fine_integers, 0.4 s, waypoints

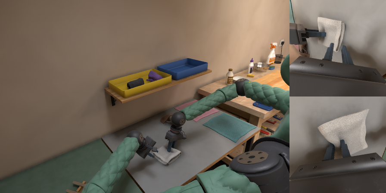R 655 48 23, -3 34 -94, -8 94 34, 21. L 645 184 78, 3 -58 -81, -3 81 -58, 26. Camera -49 678 856, 75 -50 -43, -57 -82 -6
65493,4754,2282,1236,-30803,-5364,2084,64544,18358,7780,-655,29756,-9509,2587

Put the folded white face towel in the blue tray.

65506,5476,2495,1238,-30792,-5470,1543,64546,18346,7789,-645,29759,-9524,2587
